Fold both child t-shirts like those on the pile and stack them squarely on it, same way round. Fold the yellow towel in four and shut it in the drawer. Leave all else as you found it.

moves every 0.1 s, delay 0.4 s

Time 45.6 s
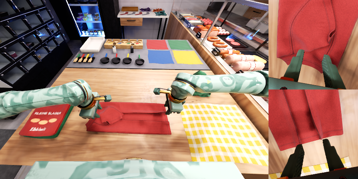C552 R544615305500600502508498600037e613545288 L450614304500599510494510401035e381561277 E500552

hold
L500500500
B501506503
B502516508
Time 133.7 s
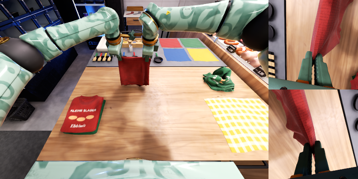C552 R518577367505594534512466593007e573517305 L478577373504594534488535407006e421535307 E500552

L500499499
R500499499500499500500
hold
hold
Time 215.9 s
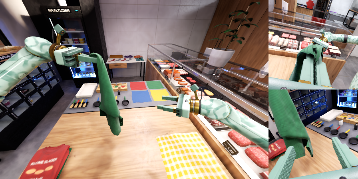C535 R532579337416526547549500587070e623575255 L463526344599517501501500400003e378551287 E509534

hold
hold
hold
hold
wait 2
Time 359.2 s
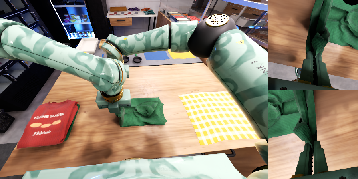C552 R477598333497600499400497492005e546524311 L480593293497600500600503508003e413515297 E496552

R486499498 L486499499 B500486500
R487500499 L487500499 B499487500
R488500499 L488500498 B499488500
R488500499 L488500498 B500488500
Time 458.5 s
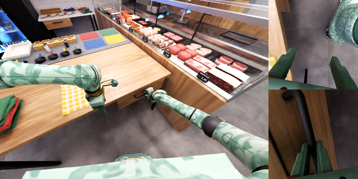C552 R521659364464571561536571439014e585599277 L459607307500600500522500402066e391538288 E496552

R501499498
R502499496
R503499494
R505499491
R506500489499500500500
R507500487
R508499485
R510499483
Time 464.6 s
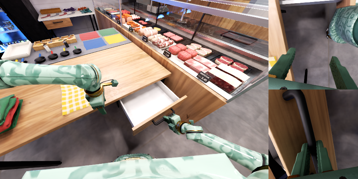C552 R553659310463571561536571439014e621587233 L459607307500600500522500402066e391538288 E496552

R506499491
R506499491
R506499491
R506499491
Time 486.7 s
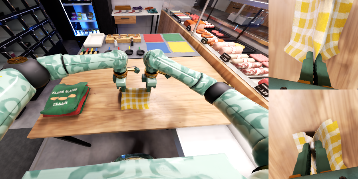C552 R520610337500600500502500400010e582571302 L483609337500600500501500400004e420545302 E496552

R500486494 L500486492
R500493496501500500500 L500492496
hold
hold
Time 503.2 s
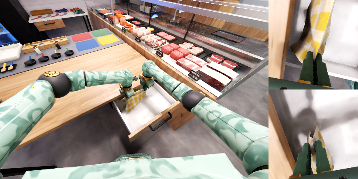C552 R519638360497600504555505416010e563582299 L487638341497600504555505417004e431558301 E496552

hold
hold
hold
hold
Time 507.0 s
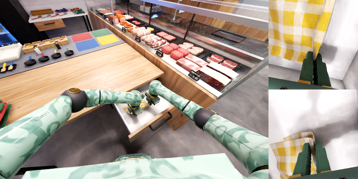C552 R531663341498600503556503417010e577596284 L500663322498600503556504417004e442574295 E496552

R506510491499500499500 L505510491
R505510492 L505510491
R504508493499501499500 L504508493499499499500
R504506495 L503506495
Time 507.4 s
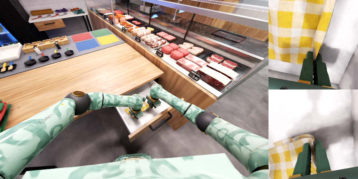C552 R534668338499600502556502417010e579598282 L502667319499600502556502417004e444577294 E496552

L502503497
R500500499
hold
hold
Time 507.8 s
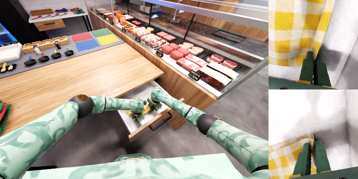C552 R536673334500600500555500417010e580599280 L504672315500600501556501417004e446580292 E496552

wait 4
R501500500500499500520 L499500499500501500527
R501501500499499500500 L499500498499501499500
R502500497495500497500 L502499496495501497500
R504498493491500494500 L505498493491500494500
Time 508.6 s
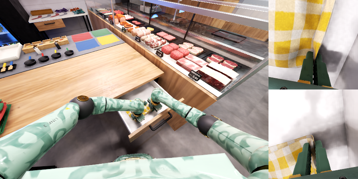C552 R536674333500600500555500417010e580599279 L505673315500600500556500417004e447581291 E496552

R506498490488500492500 L506498491488500492500
R507498490487500491500 L507498490487500491500
R506495490488500492500 L506496490488500492500
R505492492489500493500 L505494491489500493500
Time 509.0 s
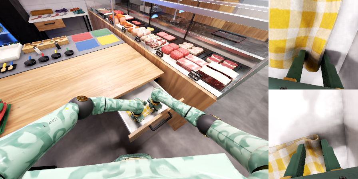C552 R537674333502600497556496417030e579599280 L505673314502600497555496417031e446581291 E496552

R504489494492500495500 L504489494493500495500
R502483496497500497500 L502483496497500498500
R501476499501500500500 L501476499501500501500
R499471501504500503500 L499470502504500503500
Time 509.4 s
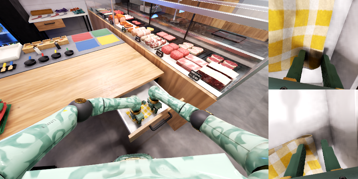C552 R540673329514597479554475420030e573597285 L508672309514597478553474419031e445584289 E496552

R497466503507500505500 L497465504507500505500e488473516
R496462505509500506500 L496462505508500506500e491468517
R496458506509500506500 L497459505508500506500
R496459506508500506500 L496459505508500506500
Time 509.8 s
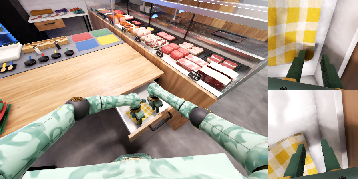C552 R541665327518595473553467421030e573595286 L509664308518595473552468421031e442581291 E496552

R498474503505500504500 L497475503505500504500
L499492501
R499499500
hold
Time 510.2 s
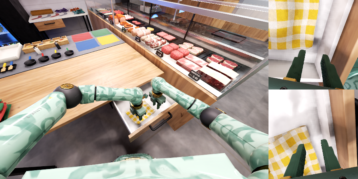C552 R539649330510598485555482418030e584593285 L507648310510598485554482418031e437568298 E496552

hold
hold
hold
L501500499
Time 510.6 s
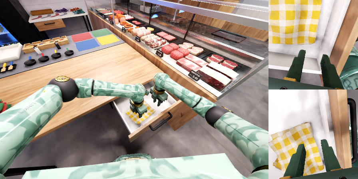C552 R539642330507599490555488418030e587591286 L507641311507599490555488417031e436563300 E496552

hold
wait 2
R500492499502500501500 L497490499501502500500
R501484498505500503500e510499495 L493480498503503501500
R503480495507501505500e517499490 L486472495504504502500
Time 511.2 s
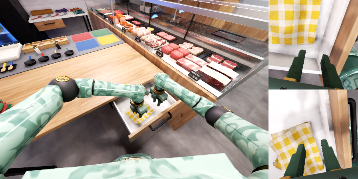C552 R539642330507599490555488418030e587591286 L507641311507599489555488417031e437563300 E496552

R505481492508501505500e521499487 L478468492504505502500
R506487491508500505500e520502484 L472469490503506502500
R507494490508500505500 L468471488502507502500
R507498489507500505500 L466476486501508501500
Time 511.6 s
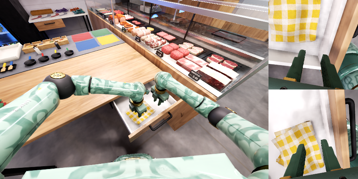C552 R539638330503600495556494417030e589590285 L505635310505600492552491415031e435560301 E496552

R507499488506500504500 L463480485501508501500
R507500488505500503500 L462483484501506501500
R508500488505500503500 L462485484501505501500
R508500488505500503500 L461486484500505501500
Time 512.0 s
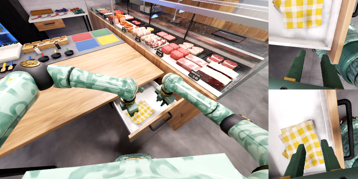C552 R542633326495600507555509417030e598591277 L492622306503600497544496410031e423549302 E496552

R508500488504500503500 L461486483500505501500
R508500488504500503500 L460487483500505501500
R507499488504500503500 L462488484500505501500
R506499490503500502500 L469490487500504501500
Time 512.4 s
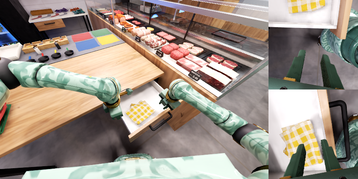C552 R545633320490598516554519418030e606592268 L475615299502600499535499406031e406542297 E496552

R505500493502500501500 L478493490500503501500
R503500496 L488497495
hold
R500500500
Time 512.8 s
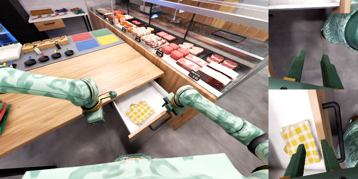C552 R549632315485596522553526419030e612590260 L459609292501600500528500404031e390537287 E496552

L500499500
hold
hold
L505502506501498500500
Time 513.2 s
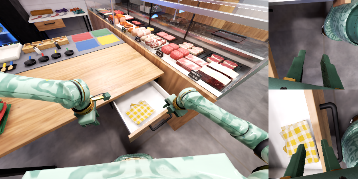C552 R550632314485596523553528420030e615589257 L454608290500600500526500404031e384536282 E496552

L510505512502497501500
L515508518502496501500
L519511523502494501500
L520513526503493502500
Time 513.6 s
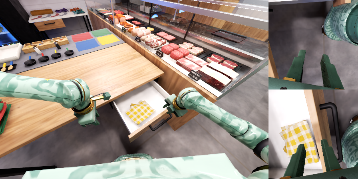C552 R550633314485596523553527420030e614589257 L454608291500600500527500404031e384536282 E496552

L520514525503493502500
L520515524503494501500
L519516525503494501500
L518518524504493501500
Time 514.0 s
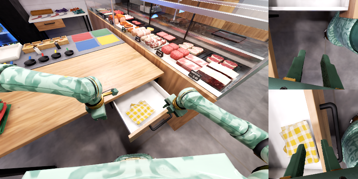C552 R550633314485596523553527420030e614589257 L462612300498600503534504406031e392538289 E496552

L518519524504493501504
L517520523504493501500
L516521522504492501505
L515523521504492500500
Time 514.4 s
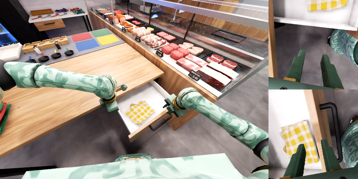C552 R550633314485596523553527420030e614589257 L470619311495600507544508410031e403542296 E496552

L515524521504493500504
L514525519504493501500
L513526518504493501504
L512527518504493500500
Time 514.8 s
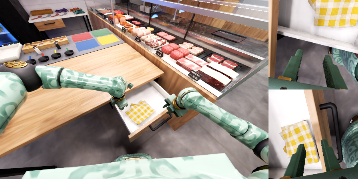C552 R550633314485596523553527420030e614589257 L478629321492599511554513417040e415548300 E496552

L511526517503493500500
L508522514503495500500
L506516509503496500500
L503508504
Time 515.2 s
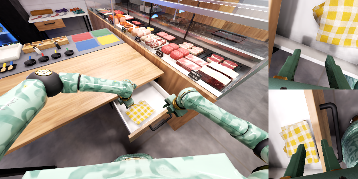C552 R550633314485596523553527420030e614589257 L484640330490598515562518424048e425556301 E496552

L501502501501500500503
hold
hold
hold
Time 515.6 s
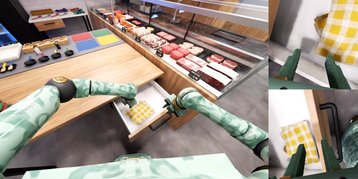C552 R550633314485596523553527420030e614589257 L488649335488598517568521430048e434564300 E496552

hold
L500500500500498499500
L501502500501495498500
L503504500501492497500
L503504500502491496500
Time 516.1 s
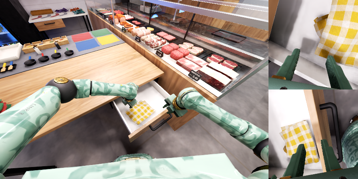C552 R550633314485596523553527420030e614589257 L488649335488598518568521429051e434564300 E496552

L503504501502491496500
L503504501502490496500
L504504500502490496500
L503504500502490495500
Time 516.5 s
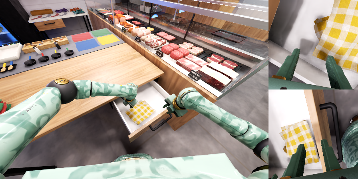C552 R550633314485596523553527420030e614589257 L489650335490598518574519436051e434565299 E496552

L503504501502490495500
L503504501502490496500
L503505501502490496500
L503505501502490496500
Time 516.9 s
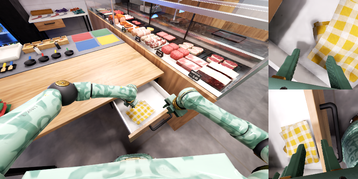C552 R550633314485596523553527420030e614589257 L490653336494598520584516449051e434567299 E496552

L503504501502490496500
L503504501503489495500
L503504501503489495500
L502504501502490496500
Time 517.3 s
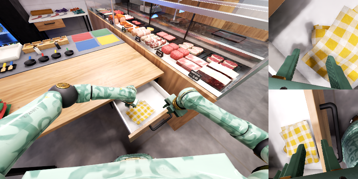C552 R550633314485596523553527420030e614589257 L491655336497597522592511463051e433569298 E496552

L502505501502490496500
L503505501502489495500
L502504501502489495500
L501504502502490496500
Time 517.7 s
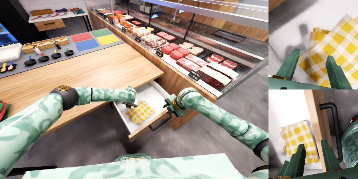C552 R550633314485596523553527420030e614589257 L493657337500597525598506479051e433572297 E496552

L502505502502492497500e503502499
L502505501502493498500
L502504501501494498500
L501505501501495498500
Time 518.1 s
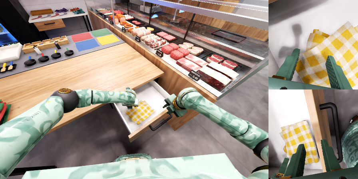C552 R550633314485596523553527420030e614589257 L493659338502596528600499496051e433574295 E496552

L501505502501495499500
L500504502501496500500
L500504502501497500500
L500504502
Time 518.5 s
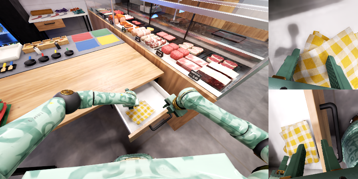C552 R550633314485596523553527420030e614589257 L494661339503595531600495506051e434576295 E496552

L500504503501498500500
L500504503501498500500
L500504502500498500500
L499504503500498500500
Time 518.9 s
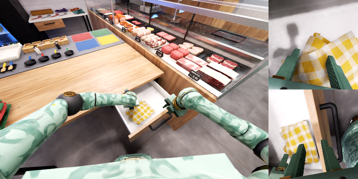C552 R550633314485596523553527420030e614589257 L494664340501595532599495512051e436577294 E496552

L499504503501498500500
L500504503501497500500
L500504502
L500504503501498500500
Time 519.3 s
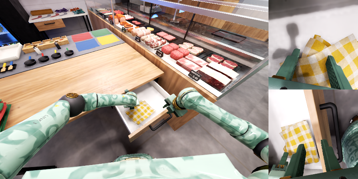C552 R550633314485596523553527420030e614589257 L494666341500595532599495515051e438579293 E496552

L499504503501498500500
L499504503500498500500
L499503503500498500500
L499503503501498500500
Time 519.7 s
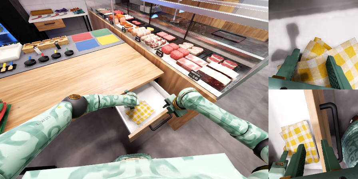C552 R550633314485596523553527420030e614589257 L494668342499594533598495518051e440580292 E496552

L498504504501497500500
L499503503
L500501501
hold
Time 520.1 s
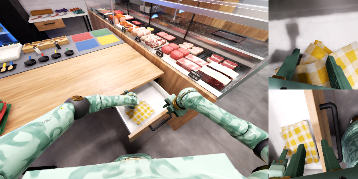C552 R550633314485596523553527420030e614589257 L494670344498594534598494521051e442581291 E496552

hold
L499500500
L499502502
L499503504500500501500
L499504503
L499504503
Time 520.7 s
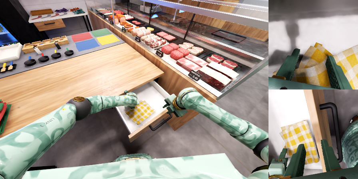C552 R550633314485596523553527420030e614589257 L493671345497594534597494524051e444582291 E496552

L500504503501500500500
L500504502
L499505501
L500505502
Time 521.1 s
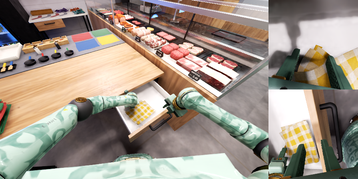C552 R550633314485596523553527420030e614589257 L493672346496594534597495524051e446582290 E496552

L500505502
L500500499
hold
L499500500
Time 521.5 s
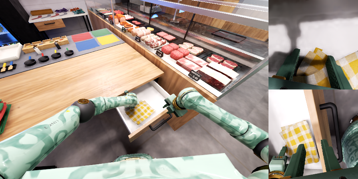C552 R550633314485596523553527420030e614589257 L493675347496594535597495524051e448584289 E496552

hold
hold
hold
hold
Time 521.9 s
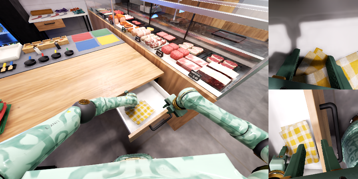C552 R550633314485596523553527420030e614589257 L493675347496594535597495524051e449584289 E496552

L500500501
hold
L500501500
L500501500
hold
L500501500500500500492
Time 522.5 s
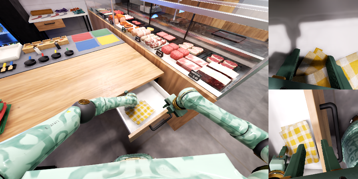C552 R550633314485596523553527420030e614589257 L493675347496594535597495524051e449584289 E496552

hold
hold
hold
L500502500500500500490
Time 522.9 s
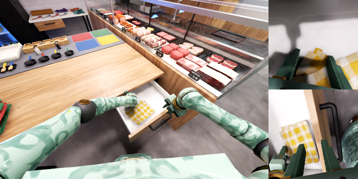C552 R550633314485596523553527420030e614589257 L493675348496594535597495524050e449584289 E496552

L500502500500500500490
L499501499500500500503
hold
L499502500500500500494
hold
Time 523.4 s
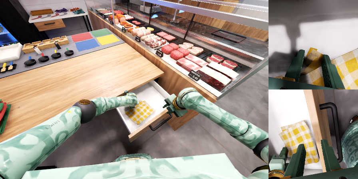C552 R550633314485596523553527420030e614589257 L493675348497594535597495524033e449584289 E496552

hold
hold
L499501499500500501492
hold
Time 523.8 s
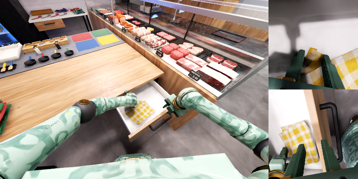C552 R550633314485596523553527420030e614589257 L493675348497594535597494524033e449584289 E496552

L499502500499500501492
hold
L499502499500500500495
hold
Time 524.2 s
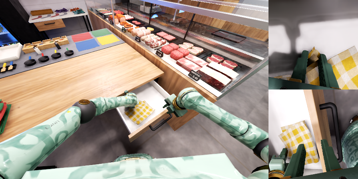C552 R550633314485596523553527420030e614589257 L493675348497594535597494524020e449584289 E496552

hold
hold
hold
hold
